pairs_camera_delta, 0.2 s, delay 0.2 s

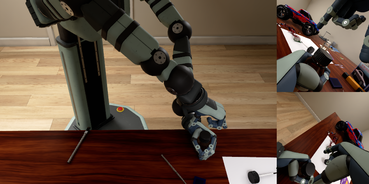R 195 96 712, 2 75 66, 100 -1 -3, 59, tips 12 -9 104, 13 88 104, 5 36 63, -8 34 55. L 186 182 735, -33 69 -65, -94 -21 26, 0, tips 13 -35 97, 17 -39 102, 4 -35 99, -9 -38 100. Camera 659, -1 -76 -65

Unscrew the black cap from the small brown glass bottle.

R: position x=-4 y=+2 z=-1 rotation rx=+10.5 ry=+13.1 rz=+0.8 grip=-18 thumb thumb_x=+0 thumb_y=+12 thumb_z=+1 index index_x=+0 index_y=-12 index_z=+1 middle middle_x=+0 middle_y=+0 middle_z=+0 ring ring_x=+0 ring_y=+0 ring_z=-1 | L: position x=-1 y=+1 z=+0 rotation rx=-0.1 ry=+0.0 rz=+0.0 thumb thumb_x=+4 thumb_y=-25 thumb_z=-14 index index_x=-2 index_y=+22 index_z=-15 middle middle_x=+1 middle_y=+2 middle_z=-1 ring ring_x=+0 ring_y=+3 ring_z=-1
